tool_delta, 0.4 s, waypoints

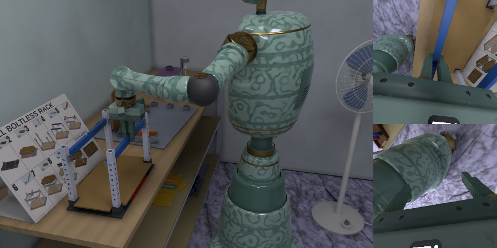R 434 967 1726, -25 87 -43, 43 50 75, 110. L -208 547 1075, 0 100 1, -97 0 24, 12. Base. Camera 1566, -1 42 91, 100 2 0

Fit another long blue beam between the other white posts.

R500499500499500500500 L506499524500501501488 B500500501
